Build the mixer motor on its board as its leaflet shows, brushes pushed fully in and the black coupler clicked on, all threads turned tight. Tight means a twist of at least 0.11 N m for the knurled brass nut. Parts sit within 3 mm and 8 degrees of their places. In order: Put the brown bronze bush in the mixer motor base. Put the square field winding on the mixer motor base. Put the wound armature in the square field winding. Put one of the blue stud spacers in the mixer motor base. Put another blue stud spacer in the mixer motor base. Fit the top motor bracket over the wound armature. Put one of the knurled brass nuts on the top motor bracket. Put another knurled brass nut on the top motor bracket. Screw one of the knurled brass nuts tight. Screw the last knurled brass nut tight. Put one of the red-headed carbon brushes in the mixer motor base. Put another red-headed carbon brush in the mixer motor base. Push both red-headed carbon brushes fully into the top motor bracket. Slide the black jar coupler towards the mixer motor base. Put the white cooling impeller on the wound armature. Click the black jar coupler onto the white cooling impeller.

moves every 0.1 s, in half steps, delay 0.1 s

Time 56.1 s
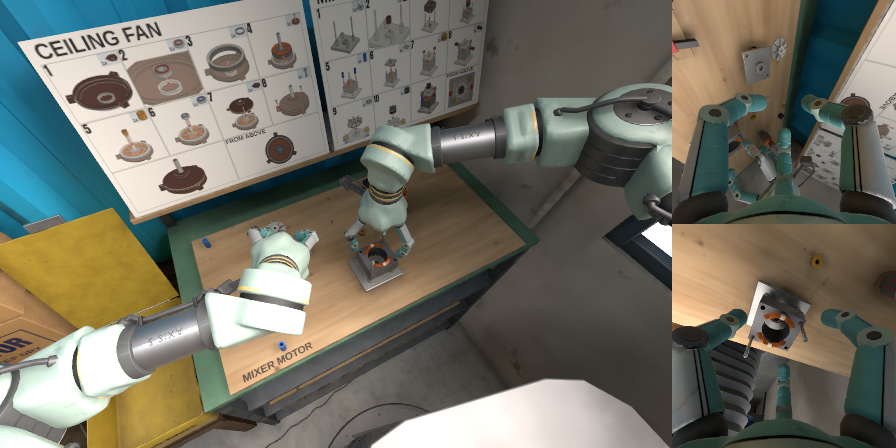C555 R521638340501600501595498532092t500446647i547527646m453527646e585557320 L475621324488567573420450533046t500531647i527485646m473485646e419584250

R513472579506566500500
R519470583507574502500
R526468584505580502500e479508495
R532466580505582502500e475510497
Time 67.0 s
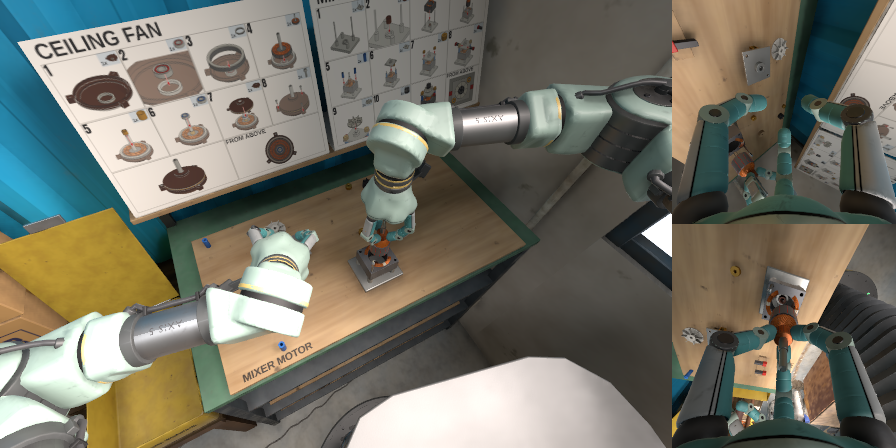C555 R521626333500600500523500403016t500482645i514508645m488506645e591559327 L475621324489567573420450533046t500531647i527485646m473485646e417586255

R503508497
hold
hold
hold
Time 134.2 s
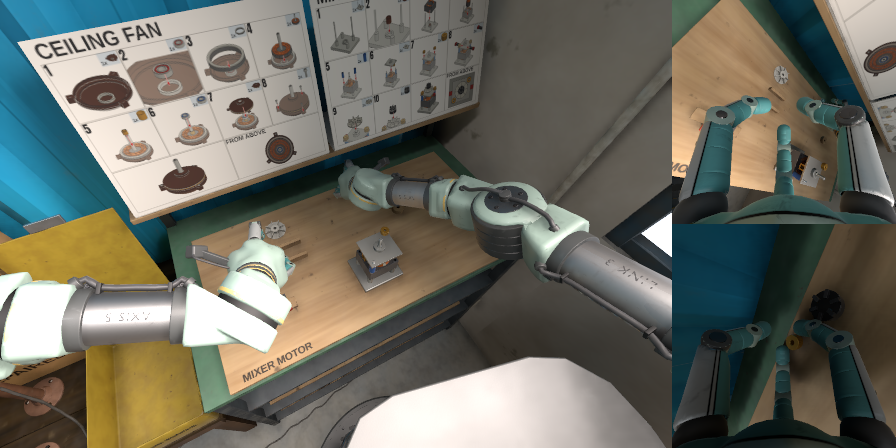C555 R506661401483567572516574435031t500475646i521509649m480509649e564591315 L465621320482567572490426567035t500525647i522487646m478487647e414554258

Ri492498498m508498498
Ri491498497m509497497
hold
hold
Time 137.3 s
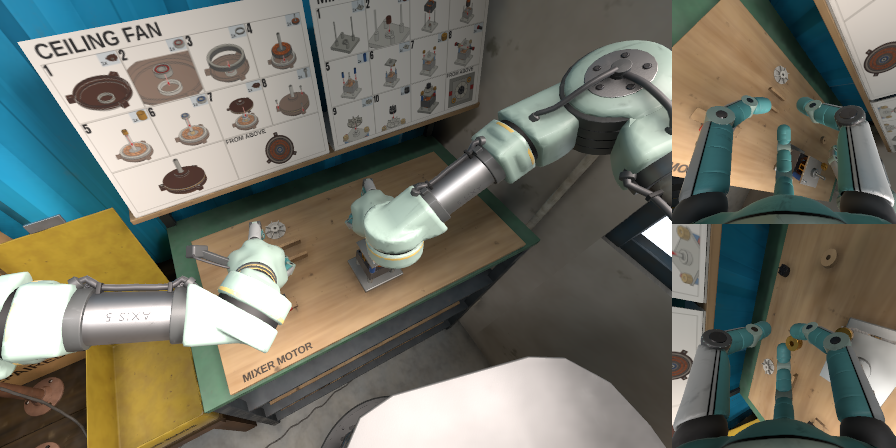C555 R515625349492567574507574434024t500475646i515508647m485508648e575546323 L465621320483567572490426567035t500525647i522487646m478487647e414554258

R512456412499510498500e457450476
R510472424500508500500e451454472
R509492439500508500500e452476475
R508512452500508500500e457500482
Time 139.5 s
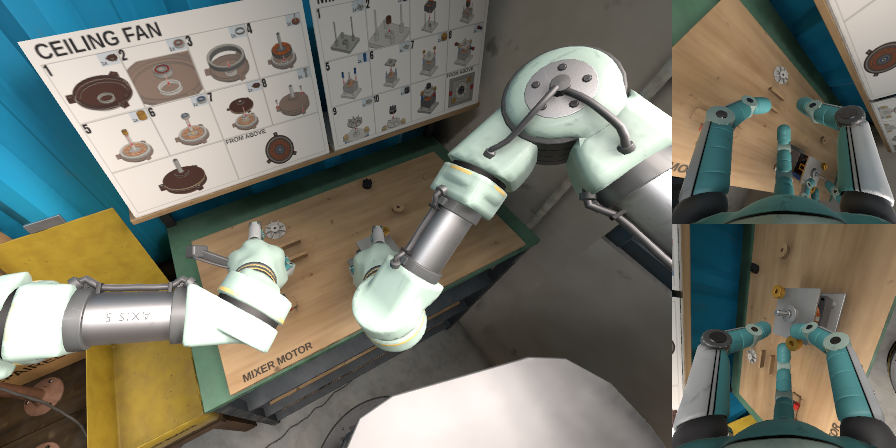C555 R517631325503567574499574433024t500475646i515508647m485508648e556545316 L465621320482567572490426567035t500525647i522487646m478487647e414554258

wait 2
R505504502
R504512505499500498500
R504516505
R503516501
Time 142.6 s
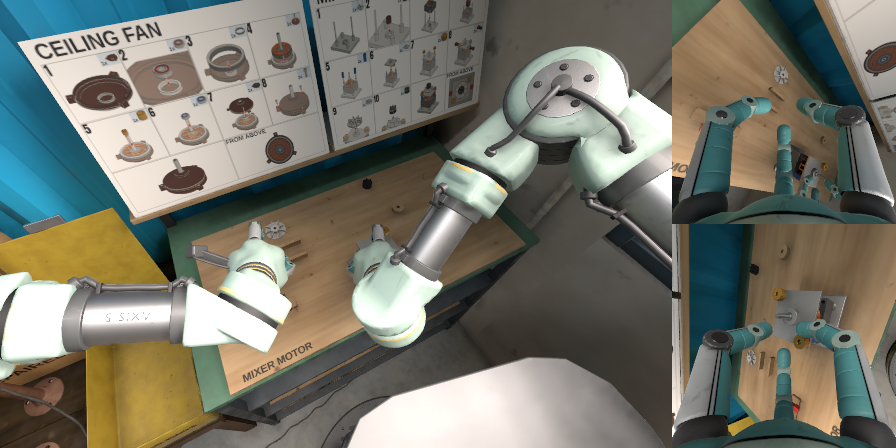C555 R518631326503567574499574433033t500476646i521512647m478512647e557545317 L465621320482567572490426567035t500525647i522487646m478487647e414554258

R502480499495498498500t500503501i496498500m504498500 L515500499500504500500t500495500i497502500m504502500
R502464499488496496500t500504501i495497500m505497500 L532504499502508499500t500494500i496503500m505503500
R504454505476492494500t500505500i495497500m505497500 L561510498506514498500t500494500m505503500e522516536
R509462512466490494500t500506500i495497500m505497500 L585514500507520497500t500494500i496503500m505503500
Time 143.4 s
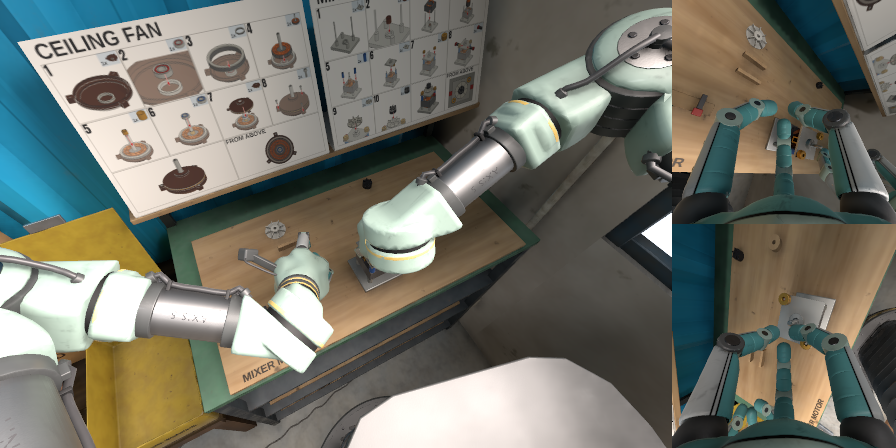C555 R520624331502586551511550414012t500486647i512507647m487507647e575540322 L488625321499562578501422562014t500513647i515491647m487492647e423561269

R522510552460484496500t500509495i488493493m512493493 L611522501514526497500t500494500i496503500m505503500e564550555
R521512550461484498500t500502500i497499500m503499500 L605520501514524497500t500494500i496503500m505503500
R521516543461484500500t500507497i490494495m510495495 L592516499514520497500i495503500m505503500
R515520535461484500500t500509495i488493492m512493492 L572514498512516498500t500497499i495502500m505503499
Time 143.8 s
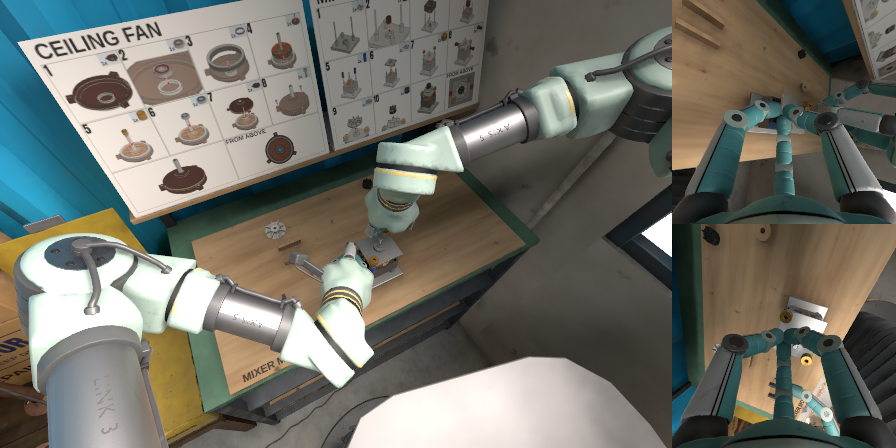C555 R524627340501596527521526406001t500491646i507504646m493504646e588544325 L509630322513555582508417554002t500506647i510494647m492495648e435572280

R510522522466484500500t500498501i501501501m499501501 L551508498508512499500i495503500
R504522509468486501500t500498502i502502502 L532506499506508500500t500497499i498501499m504503498
R501516502477490502500 L516500498t500494497i495503496m507505495
R502510499485492501500 Lt500494497i495503497m507505496
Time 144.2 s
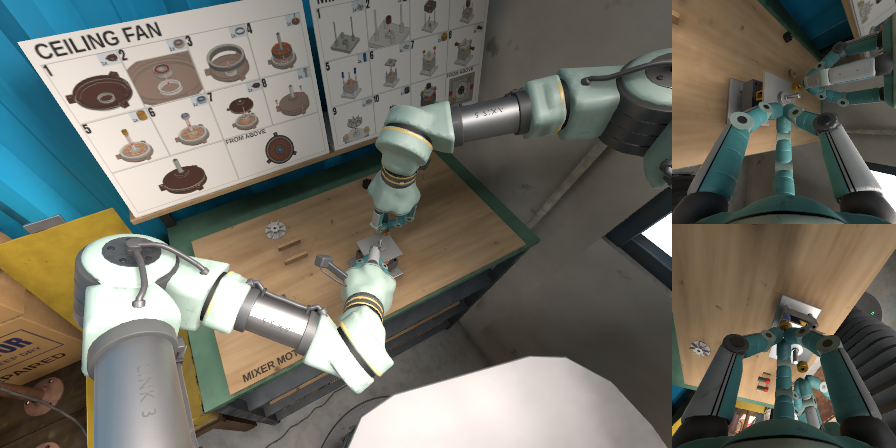C555 R525631344500600505530505405002t500490646i508504646m492504646e591550326 L518632322520551584512414549000t500506648i508496648m493496648e441578283

R502502499494496500500 Li495503497m507505496
R501500497
hold
Lt500495497m507504496
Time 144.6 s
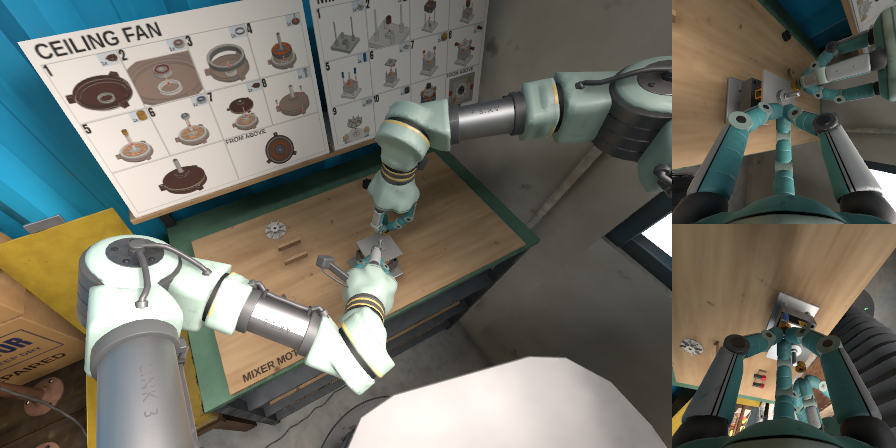C555 R525632344499600500532500405003t500490647i508505647m492505646e591553327 L518632322520550584512414549000t500506647i508496647m494496648e442579284

Lm506504496
Lt500496497
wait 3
L499498496m506503497
hold
Lt500496498
hold
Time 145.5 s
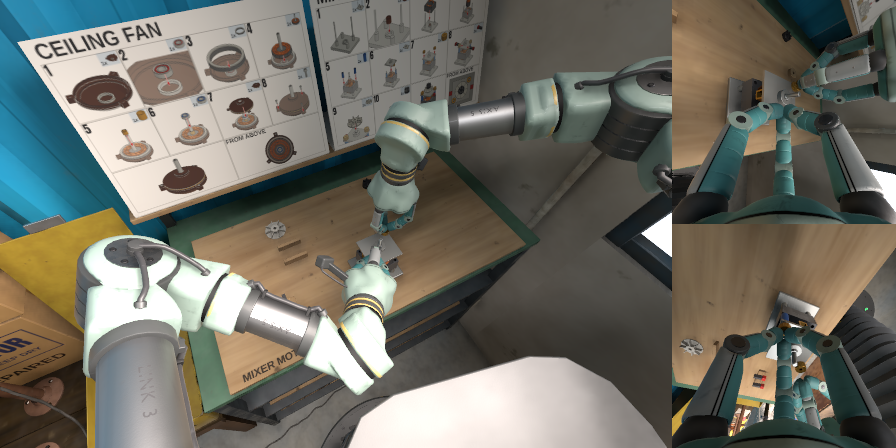C555 R525632344499600500532500405003t500490647i508505647m492505646e591553327 L518632322520550584512414549000t500506647i508496647m494496647e442579283

Li496502498
hold
L502498499m505503497
R502498495 L503500503
R502498495499476498500 L505504507
R500496496499436498500 L507508512
R501496497500400500500 L506510511t500497498
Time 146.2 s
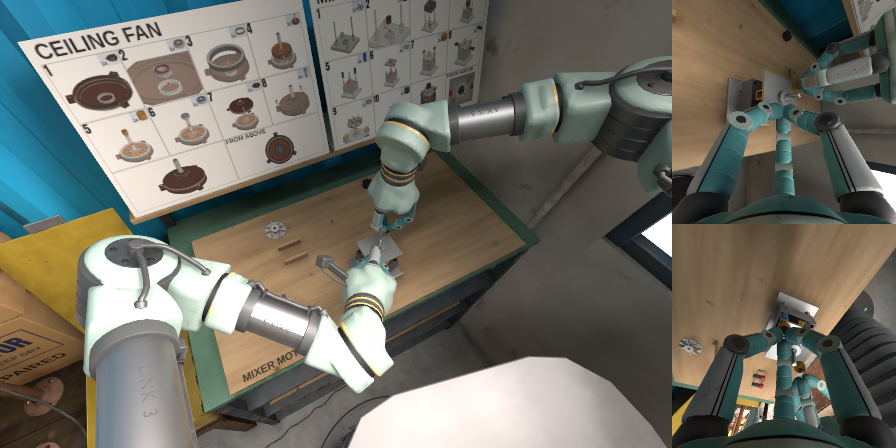C555 R525633344500600500536500407003t500490647i508505647m492505646e591553327 L518632322520550584512414549000t500506647i508496647m494495647e442579284

R501496497501384502500 L505514507m505502497
R501498497501380502500 L501512502
R501498497501380502500 L502510499
R501498497500382500500 L499510498
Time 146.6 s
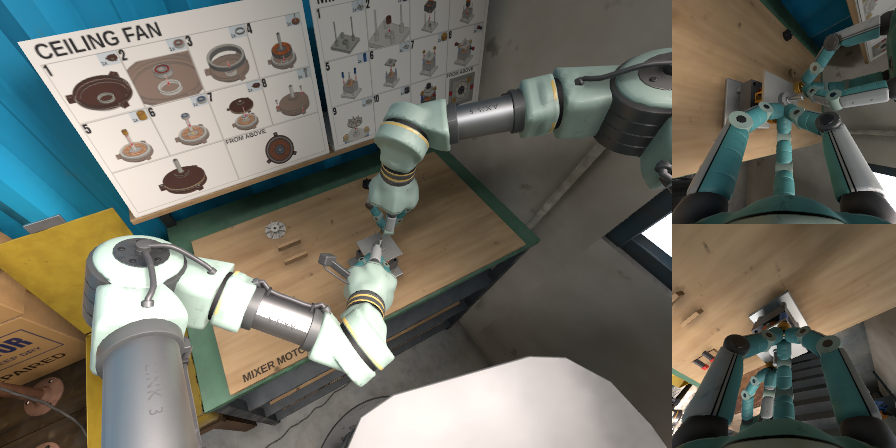C555 R525632344500600500587500451003t500490647i508505647m492505646e590550326 L519634324520550584512413549000t500507647i508497646m494497647e443580284

R502498499500382500500
R500498500498380501500 L500508500
R500498500499380503500
R502498499499380503500 Lt500496497m504498498
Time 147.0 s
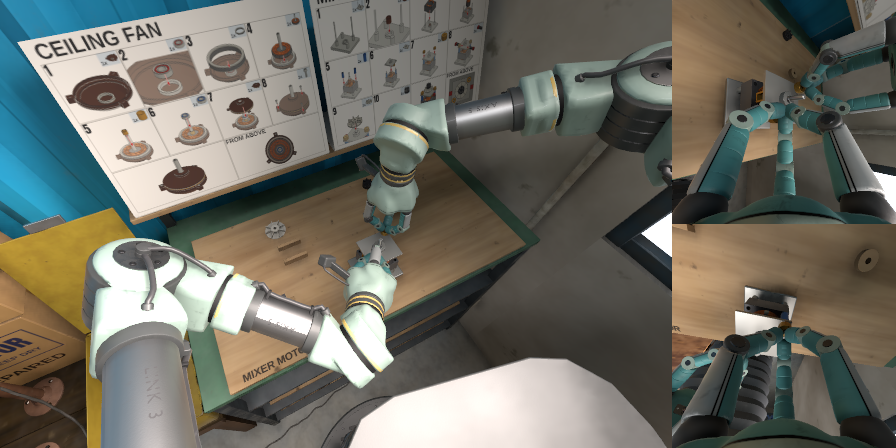C555 R525632343500600500597500526003t500490647i508505647m492505646e589548326 L519635324520550584511413548000t500508647i508499646m494498646e443580284

R502498499501380502500
R502498499500380500500
R501498497500380500500
R501496497500380500500 Lt500496498
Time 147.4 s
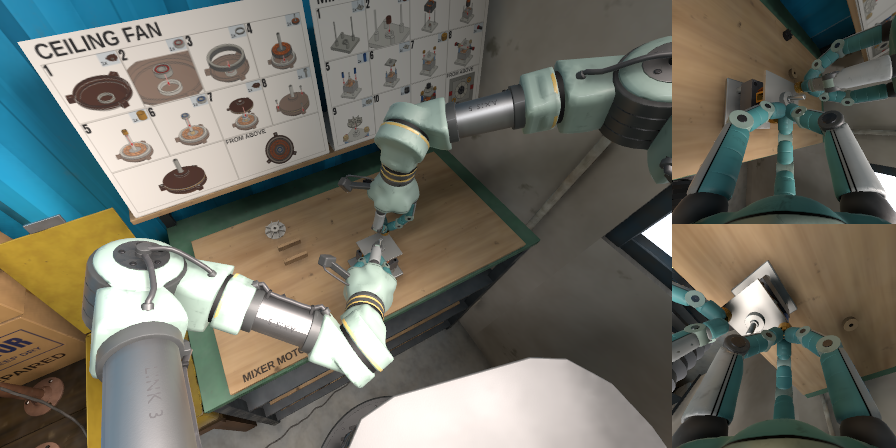C555 R525632344500600500551500586003t500490647i508505647m492505646e588547326 L519635324520550584511413548000t500509646i508499646m494498645e443580284

R502496499501380502500
R502498499499382503500 Lm504497499
R502498499498382501500
R502504499500404500500
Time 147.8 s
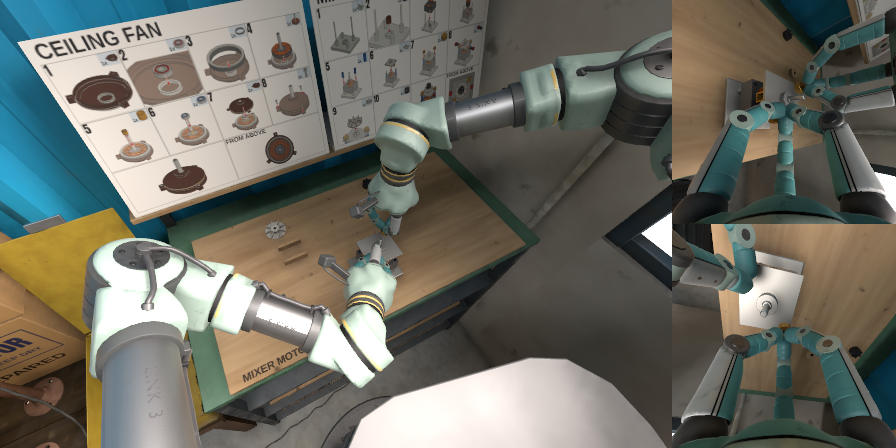C555 R525632343500600500476500597003t500490647i508505647m492505646e588546326 L519635324520550584511413548000t500509646i508499646m494498645e443580284

R501512497500444500500
R501520497
R502518499
R502516499500524500500 Lt500497498i496498498
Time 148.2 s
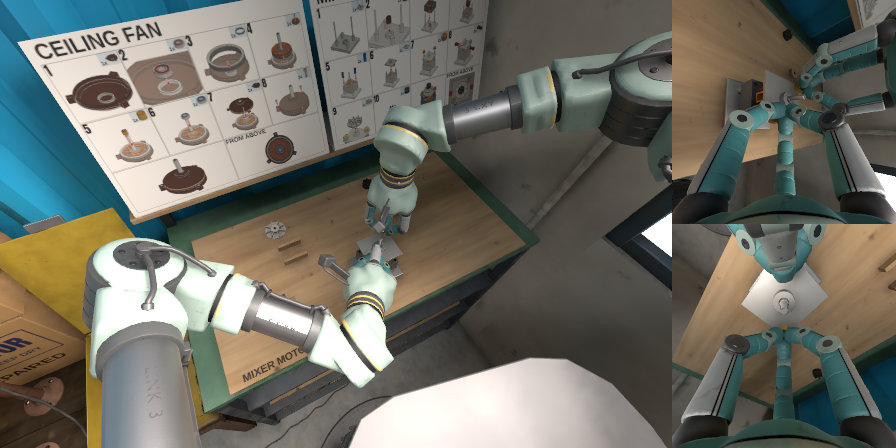C555 R525634343500600500437500578002t500490647i507504646m492504646e587546326 L519635324520550584511413548000t500509646i508499646m494498645e443580284

R504516499499566498500i501501501
R504516499499604498500i501502501m500502501
R503516497499622498500 Li496498499
R505516496499626498500i501503502m500503502
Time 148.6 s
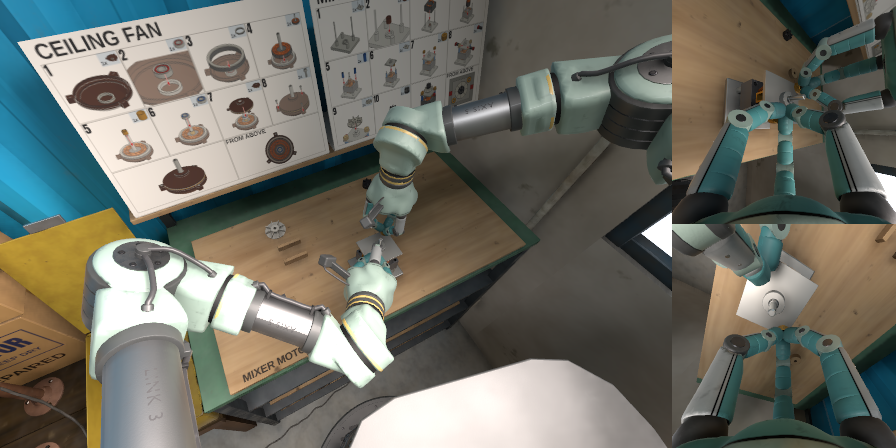C555 R525634344500600501466499594002t500490647i508503646m492503646e587547326 L519635324520550584511413548000t500509646i508499645m494499645e443580284

R505514496497626499500m499503502 Lm503496499
R505516496497626499500
R503516497497626499500i501503502 Lm503496500
R503516497499626498500i502503502m499503502
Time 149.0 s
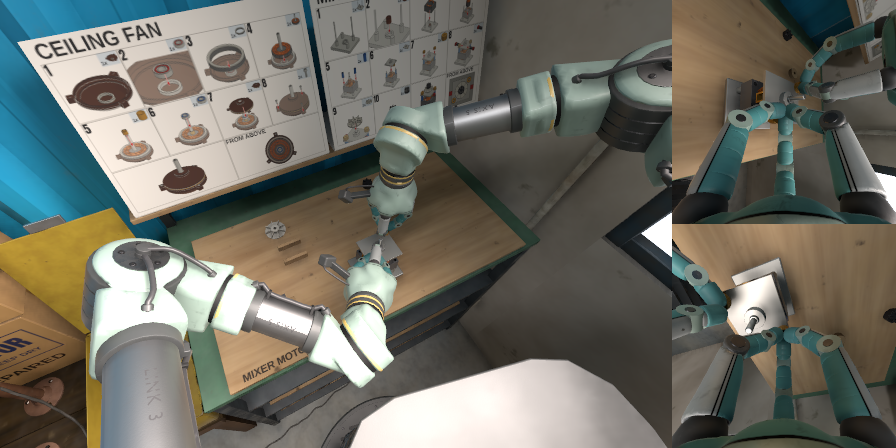C555 R525634344500600501544500590002t500490647i508504646m492504646e588548326 L519635324520550584511413548000t500509646i508499645m494498645e443580284

R502516495499626498500
R502516495499626498500
R503516497499626498500i502503502m498502502 Li496499499
R505516496498626501500 Lt500497498
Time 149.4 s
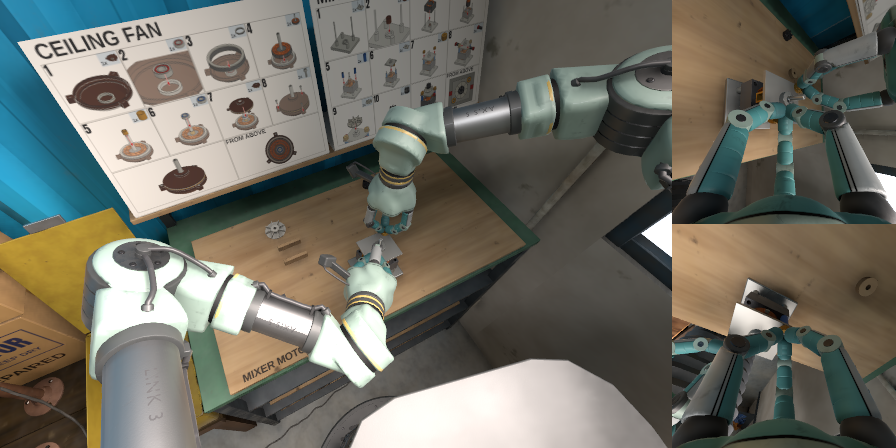C555 R525634344500600501595500531003t500490647i508505646m493505646e589550326 L519635324520550585512413548000t500509646i508499645m494498645e443580284

R505516496498626501500
R504516494499626498500m497501503
R502516495499626498500 Lt500497499
R502516495499626498500i501503503
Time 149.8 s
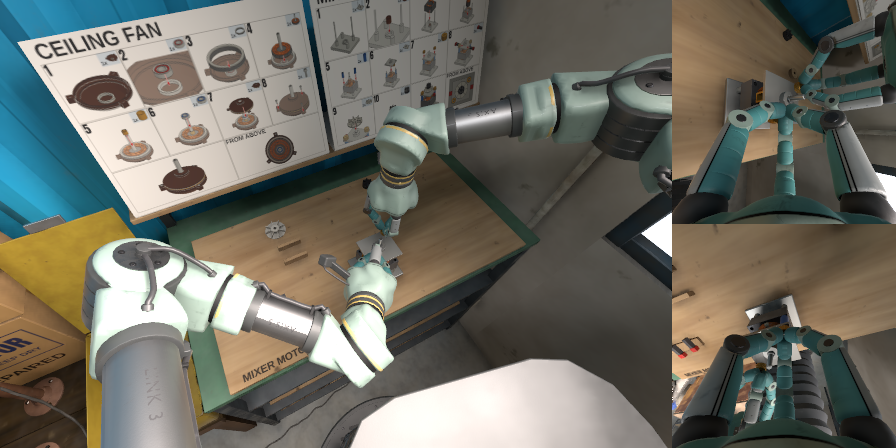C555 R525634344500600501588501453002t500490647i508504646m493505646e590552326 L519635324520550584512413548000t500510646i508499645m494498645e443580284

R502516495498626501500
R502516495497626499500m495502503
R500516496499626498500 Lm503495500
R500518496499626498500i501504502m495503502 Lt500498498
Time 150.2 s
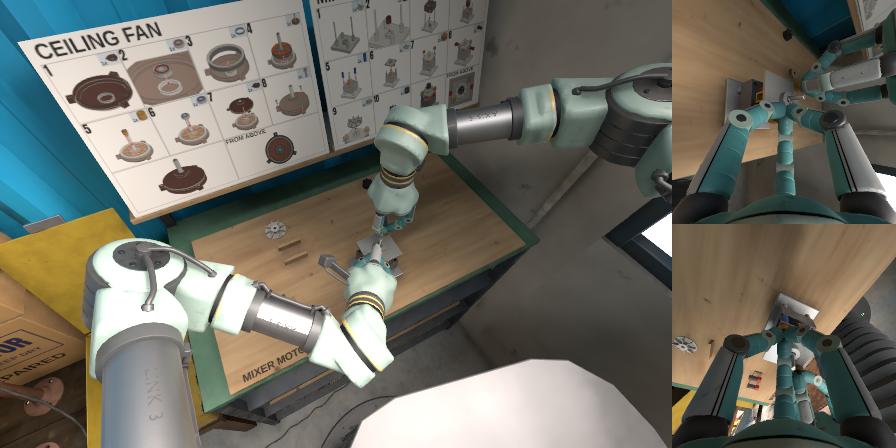C555 R525634344500600500528500404002t500490647i508504647m493504647e591555327 L519635324520550584512413548000t500510646i508499645m494498645e443580284

R500518496500626500500m494503502
R501516497500626500500i501505502 Li495499499
R499516498500626500500
R499516498499626498500 Lt500497499m502495500
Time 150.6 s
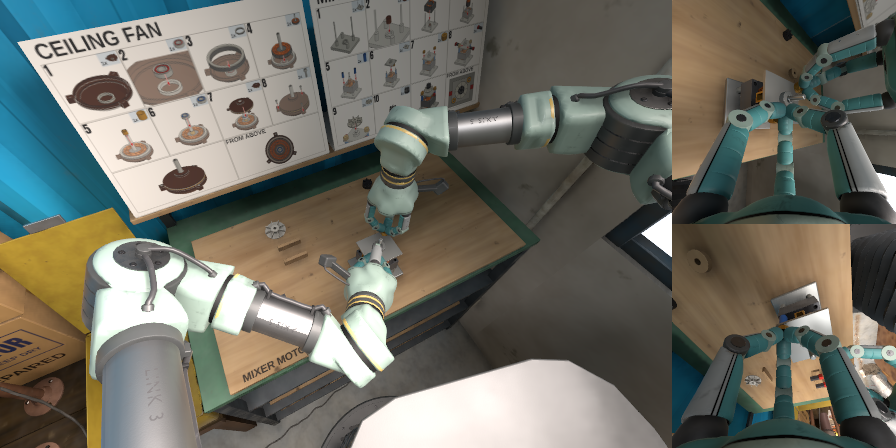C555 R525634344500600500450500413002t500490647i508503646m493504646e592558327 L519635324520550584512413548000t500510645i508499645m494499645e443580284

R499516498499626498500i502506502m494504503
R499516498499626498500
R502516499502626499500e502528499
R502514499501602497500i503507503
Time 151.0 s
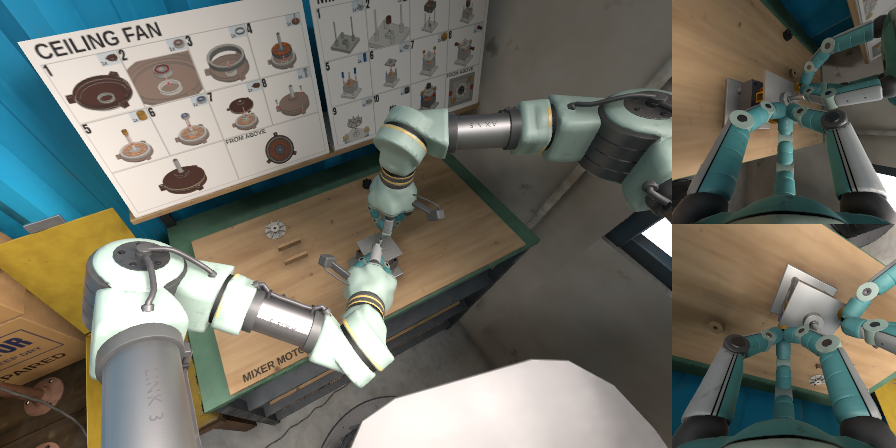C555 R525634343500600500403500475002t500490647i508503646m492504646e592562327 L519635324520550584512413548000t500510646i507499646m494498645e443580284

R502514499499560498500m494505504
Ri503507503
hold
Ri503508503m493505504
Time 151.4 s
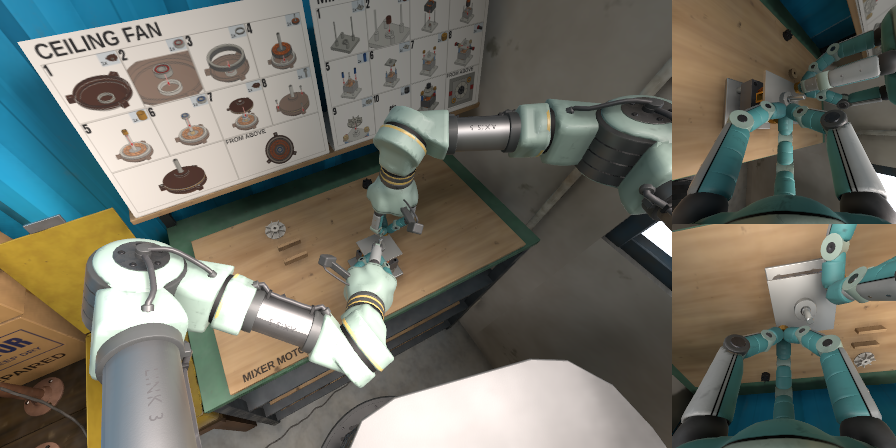C555 R525634343500600500402500520002t500490647i508504646m492504646e593564327 L519635324520550584511413548000t500510646i507499646m494498645e443580284

R502512499
R502500499
R502488499500494500500m493506504
R500486500500458500500m493505504
R499490498501416502500i500497499m496503502
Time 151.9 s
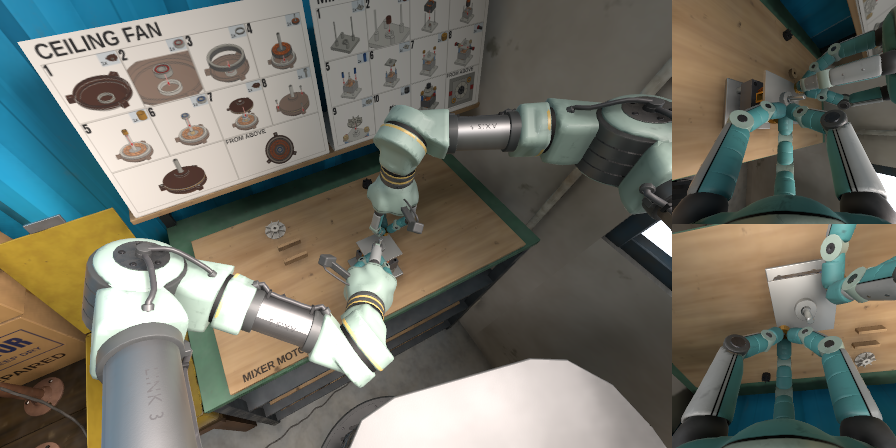C555 R525634344500600500402500519007t500490647i509510648m490506648e593563327 L519635324520550584511413548000t500510646i507499646m494499645e443580284

R500494496501388502500i498494498m503497498
R501496497501380502500m505496497 Lm503496500
R502496499500380500500
R502498499500378500500m503498499
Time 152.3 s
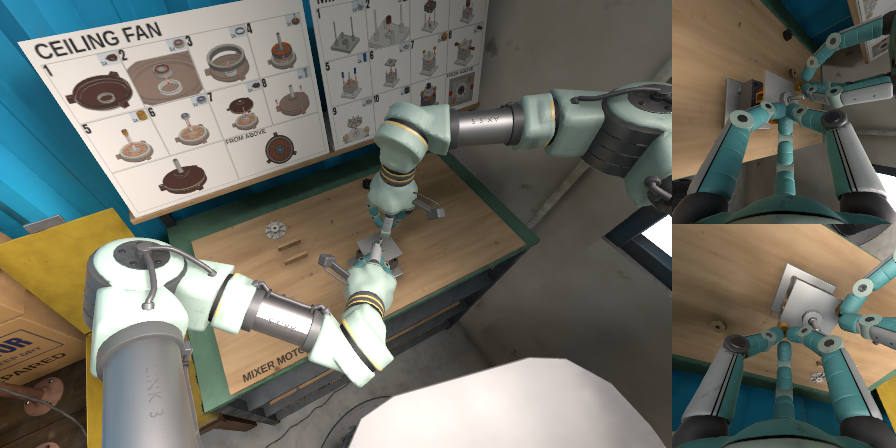C555 R525632343500600500409500458006t500490647i509506647m489507648e593559327 L519635324520550584511413548000t500510646i507499646m494498645e443580284

R502498499500378500500
R501498497498378501500
R501498497499380503500
R501498497501380502500
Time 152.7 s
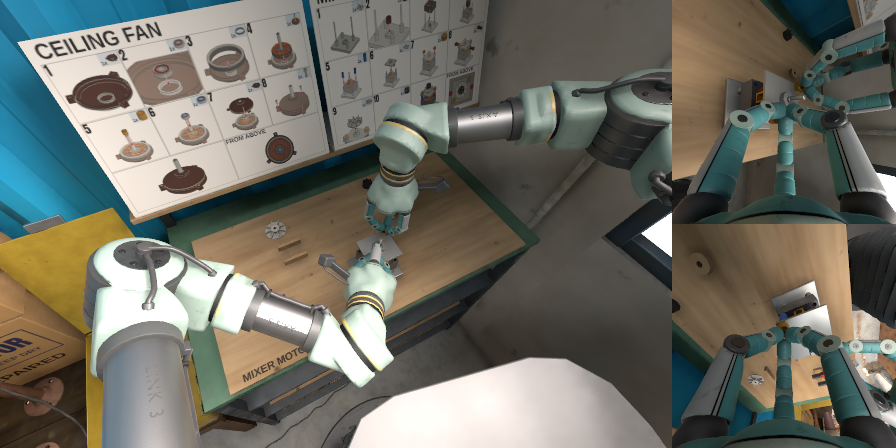C555 R525632344500600500466500406003t500490647i508505647m492505647e591556327 L519635324520550584511413548000t500510646i507499646m494499645e443580284

R502498499501378502500
R502498499500378500500
R500498500500378500500
R501498497500378500500
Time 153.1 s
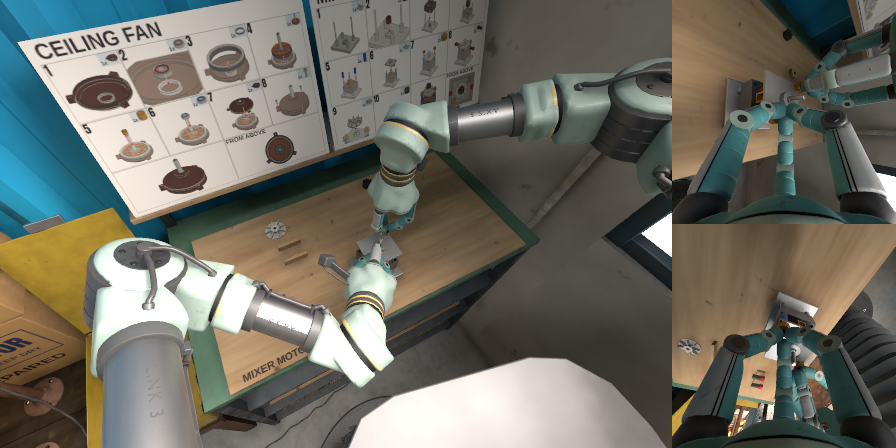C555 R525632344500600500542500409003t500490647i508505647m492505647e591553327 L519635324520550584512413548000t500510646i507499646m494499645e443580284

R501498497499378503500
R501498497499380503500
R502498499499380503500
R502498499501378502500
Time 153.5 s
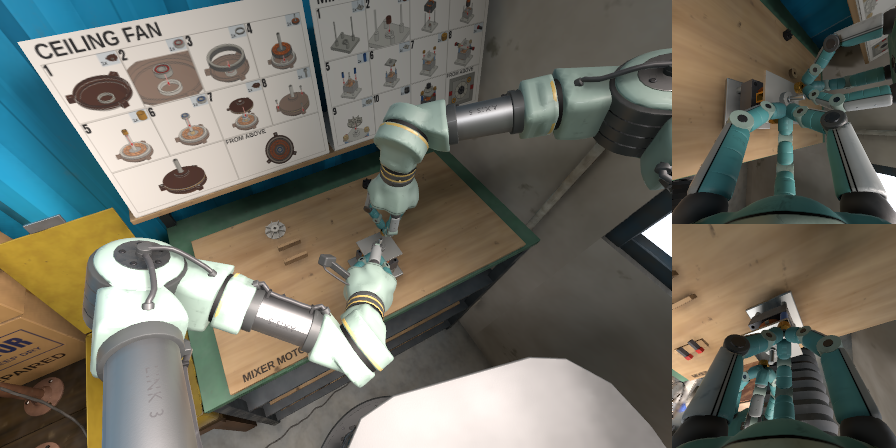C555 R525633343500600500594500466003t500490647i508505647m492505647e590550326 L519635324520550584511413548000t500510646i507499646m494499645e443580284

R502498499500378500500
R501498497500378500500
R500496500501380502500
R502498499501378502500
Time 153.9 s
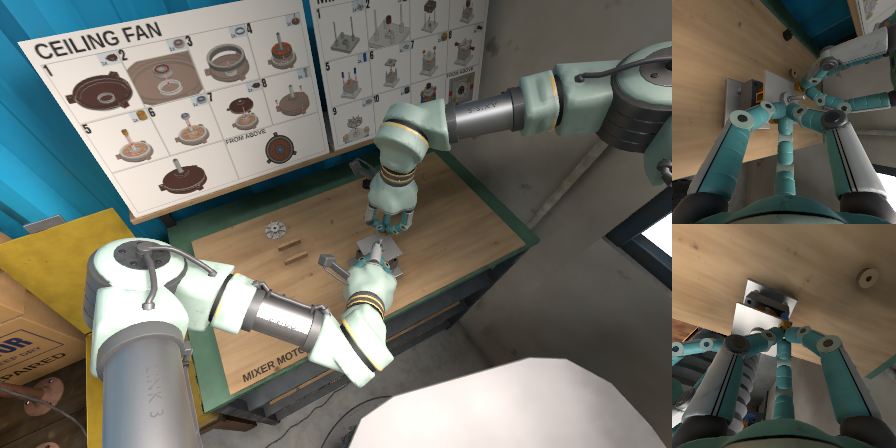C555 R525633344500600500590500543003t500490647i508505647m492505647e589548326 L519635324520550584512413548000t500510646i507499646m494499645e443580284

R501498497499378503500
R501498497500378500500 Lm504496500
R502498499500380500500
R502498499500378500500
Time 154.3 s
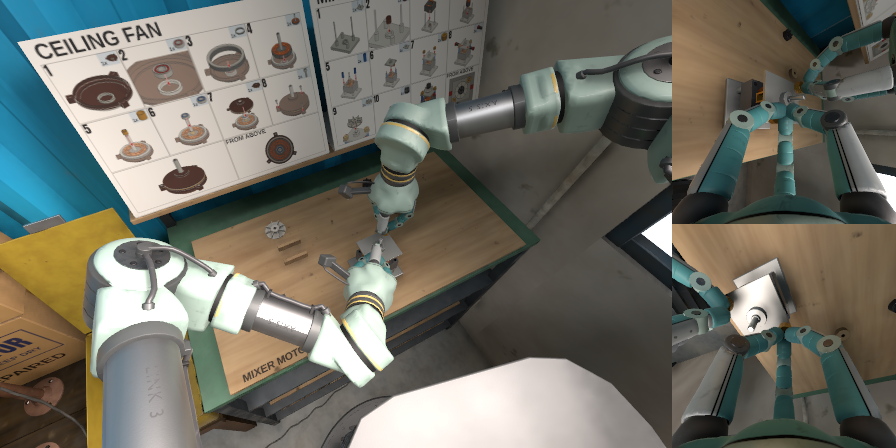C555 R525633343500600500534500594003t500490647i508505647m492505647e589547326 L519635324520550584512413548000t500510646i507499646m494499645e443580284

R500498500498378501500
R499500498499386503500
R501508497501422502500
R503516497
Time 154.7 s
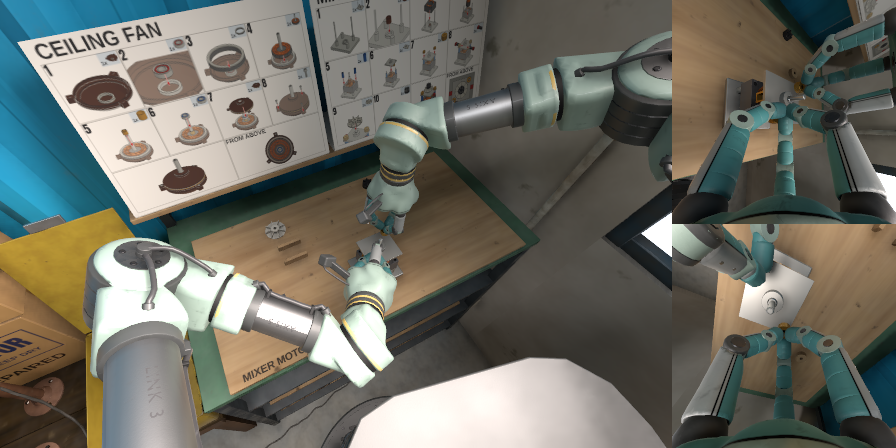C555 R525633344500600500458500591003t500490647i508505647m492505647e588546325 L519635324520550584511413548000t500510646i507499646m494499645e443580284

R502518499
R501516497499508498500
R501516497499544498500
R503516497497586499500
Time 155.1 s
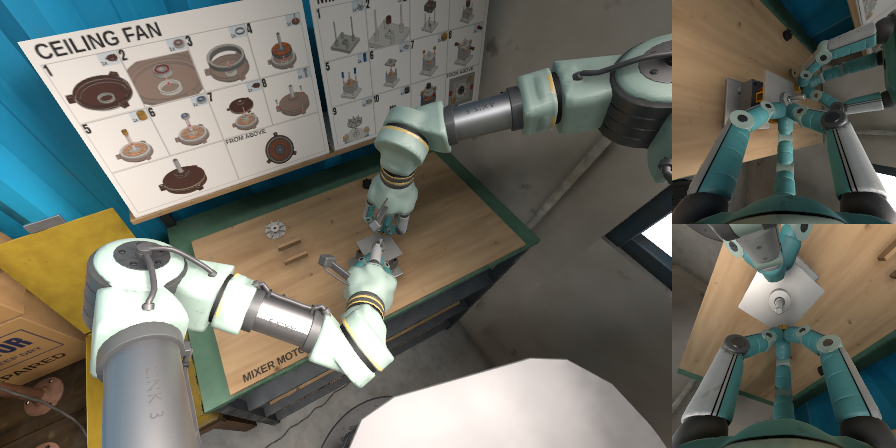C555 R525634344499600501445499583002t500490647i508504646m492503646e588547326 L519635324520550584512413548000t500510646i508499646m494499645e443580284

R503516497497616499500m500502501
R505516496497624499500i500503501m499502501
R503514497499626498500
R502514495499626498500m497502502
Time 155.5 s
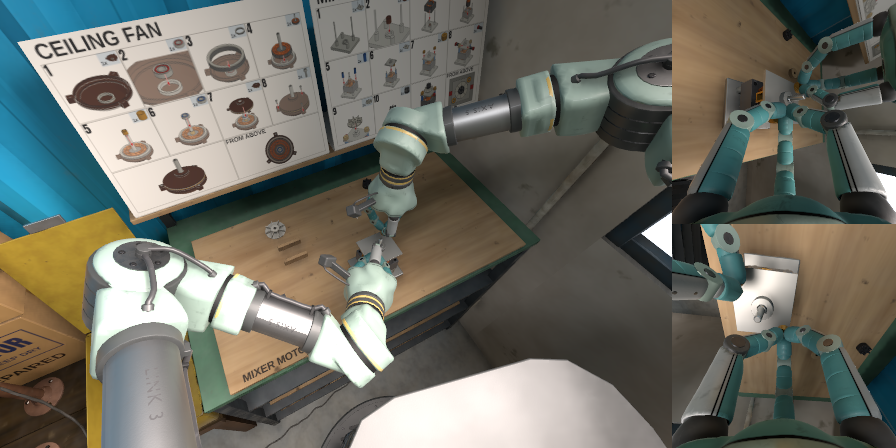C555 R525634344500600500504500600002t500491647i509504647m494504645e588548326 L519635324520550584512413548000t500510646i508499646m494499645e443580284

R502514495499626498500 Lm503496500
R503514497500626500500m497502503
R503514497500626500500m496501503
R502514495499626498500i499501500
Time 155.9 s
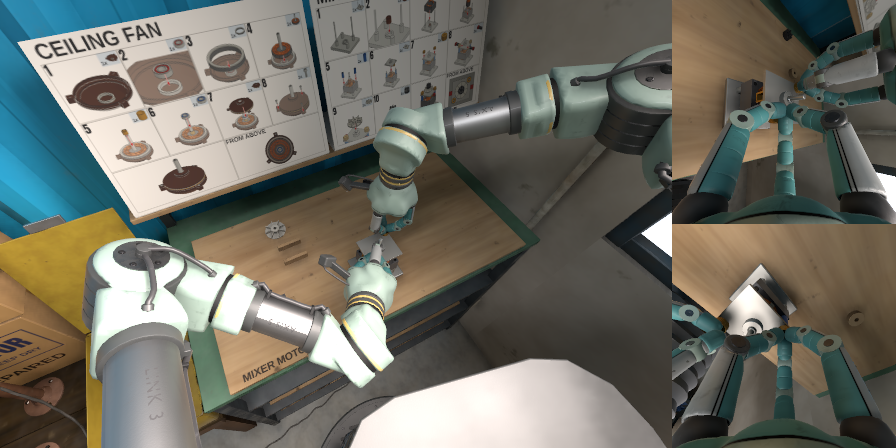C555 R525634344500600501575500566002t500491646i509505647m494505645e588550326 L519635324520550584512413548000t500510646i508499646m494499645e443580284

R502514495497626499500
R502514495497626499500t500499501m495501504
R502514495500626500500t500498501m494501504
R500514496499626498500i498501500m493501504
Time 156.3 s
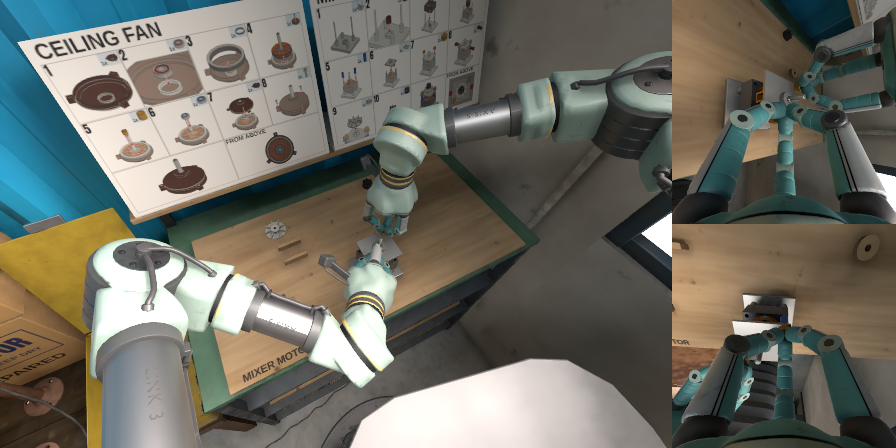C555 R525634344500600500600500492002t500491646i509505647m494505645e589552326 L519635324520550584512413548000t500510646i508499646m494499645e443580284

R500514496499626498500
R501514497499626498500i497501500m492501505
R500514496500626500500m491501505
R501514497500626500500
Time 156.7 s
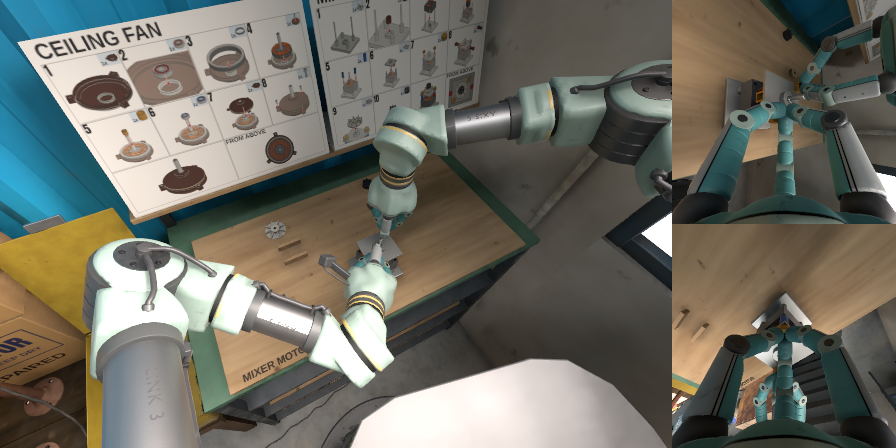C555 R525634344500600500564500423002t500491647i509505647m495505645e590554327 L519635324520550584512413548000t500510646i508499646m494499645e443580284

R501514497499626498500t500499500i496501499m490502505
R501514497499626498500m489502505
R501514497499626498500i496501499
R501514497499626498500m488503505
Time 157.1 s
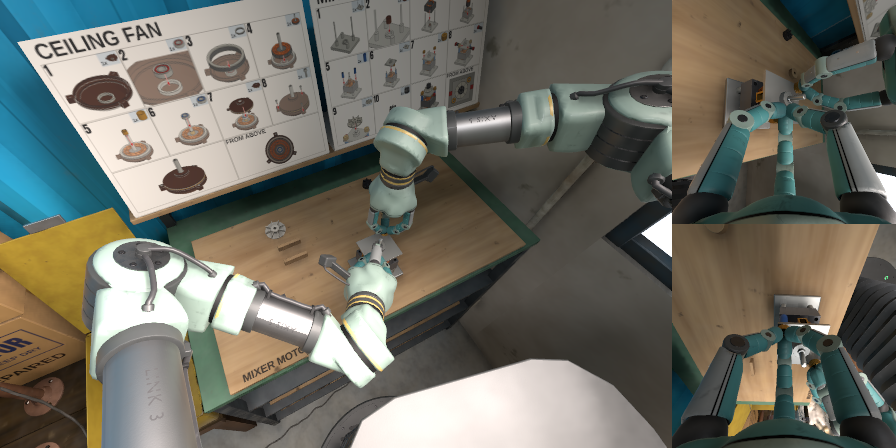C555 R525634344500600500489500401002t500490647i509505647m495504646e591557327 L519635324520550584512413548000t500510646i508499646m494499645e443580284

R501514497499626498500
R502514499499626498500t500501500m487504506
R502514499499626498500m487504506
R502514499499626498500i497501499m486505506
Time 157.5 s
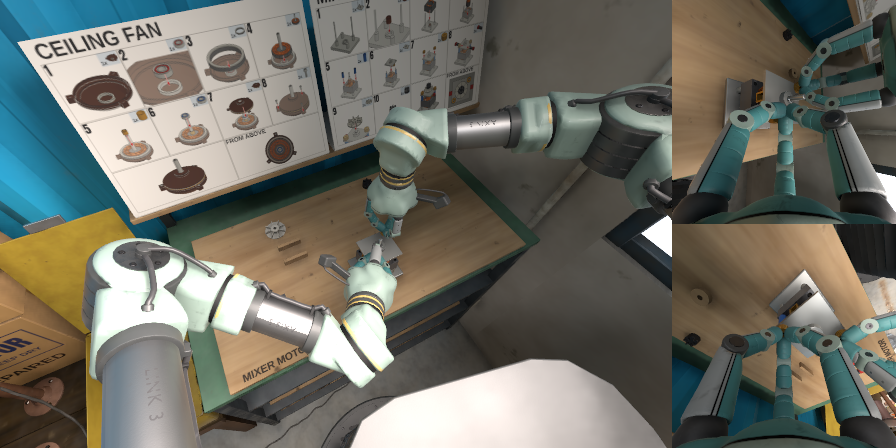C555 R525634343500600500421500438002t500489647i508505647m494503645e592561327 L519635324520550584512413548000t500510646i508499646m494499645e443580284

R504514499499626498500t500502499i498501499
R504514499499618498500i500500499
R504514499499582498500i501499500m485506506
R504514499499540498500
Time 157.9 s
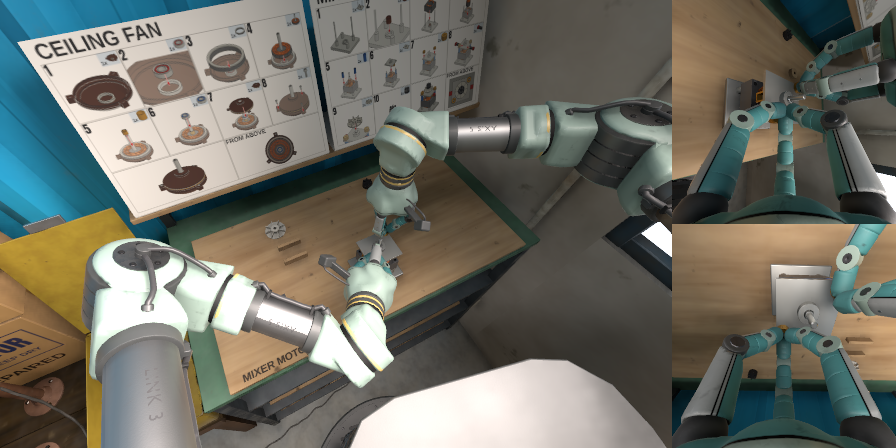C555 R525634344499600500401499512002t500490647i508506647m493503646e593565327 L519635324520550584511413548000t500510646i508499646m494499645e443580284

hold
Rm485506507
Rm484507507
R504506499
R504492499
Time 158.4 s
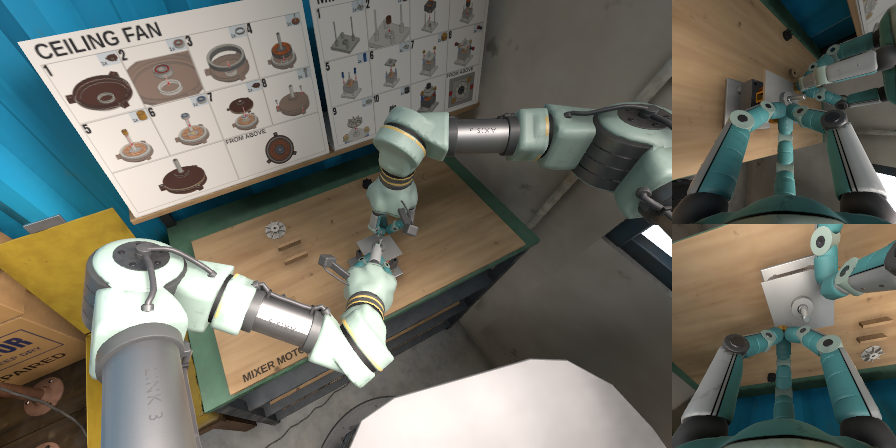C555 R525634344499600500404499528002t500490646i509505647m493503645e593566327 L519635324520550584511413548000t500510646i508499646m494499645e443580284

R504486499500478500500m484507507
R503488501500436500500
R502492499500398500500t500499500m505499498
R501494497500382500500m512495495
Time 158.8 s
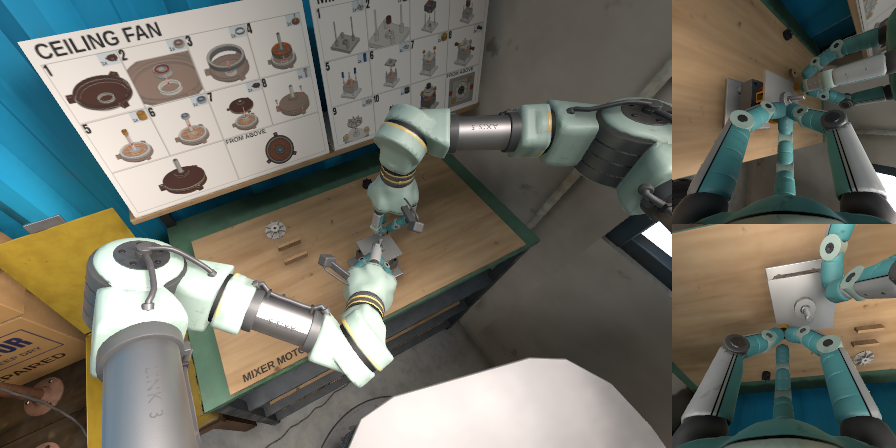C555 R525633344500600500401500513012t500491646i509505647m479510652e593564327 L519635324520550584512413548000t500510646i507499646m494499645e443580284

R501498497499378503500m512495495
R501498497498378501500
R502498499500376500500
R500498500501376502500
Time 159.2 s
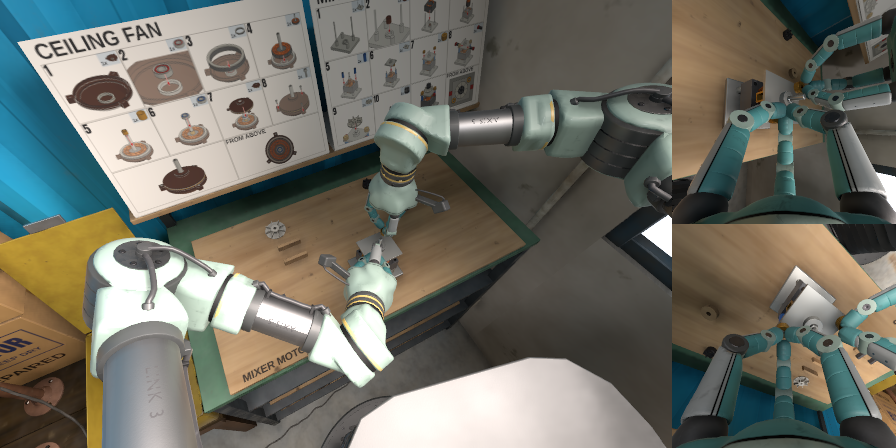C555 R525633343500600500420500440004t500490646i509505647m490505647e593560327 L519635324520550584512413548000t500510646i508499646m494499645e443580284

R502498499501376502500
R501498497499378503500
R501498497500378500500
R501498497500378500500
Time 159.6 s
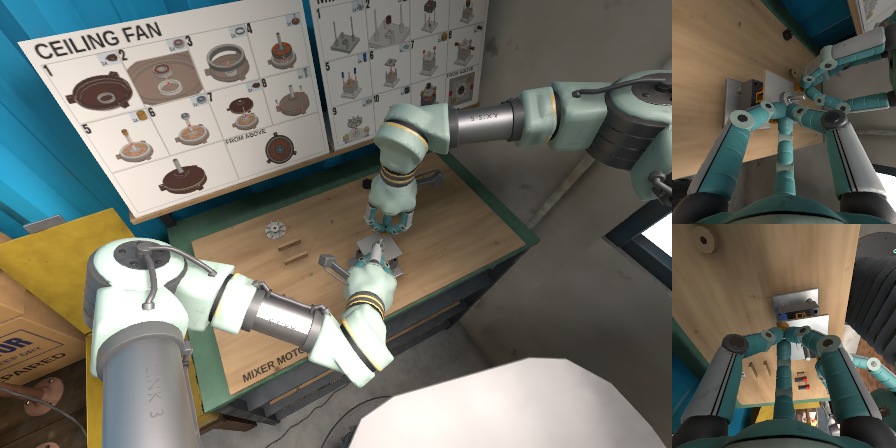C555 R525633344500600500488500401004t500490646i509505647m491505647e592556327 L519635324520550584512413548000t500510646i508499646m494499645e443580284

R500498500501376502500
R502496499499376503500
R502496499499378503500
R501498497500378500500
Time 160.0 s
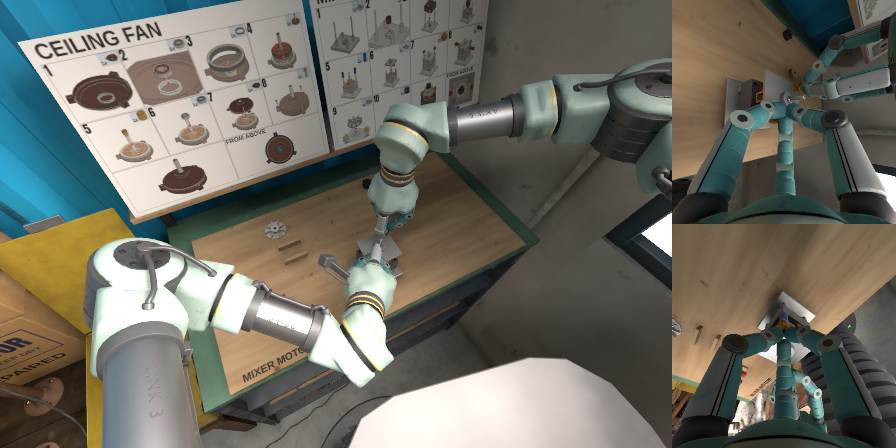C555 R525633344500600500563500422004t500490646i509505647m491505647e591553327 L519635324520550584511413548000t500510646i507499646m494499645e443580284

R499498498500378500500
R499498498501376502500
R502498499501376502500
R502498499501376502500
